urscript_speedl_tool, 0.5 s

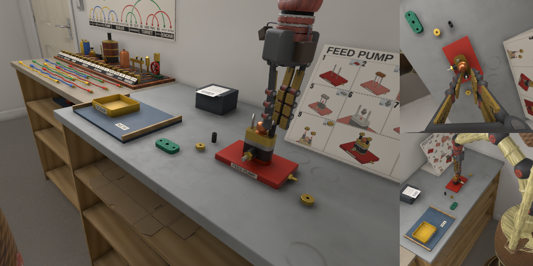R 174 202 492, 0 100 0, 90 0 44, 24. Camera 1194, 3 45 89, 100 -6 0

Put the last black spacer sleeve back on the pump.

speedl(in_tool([0.075, -0.025, -0.067, 0.00, 0.00, 0.00]), a=5)
rq_move(208)
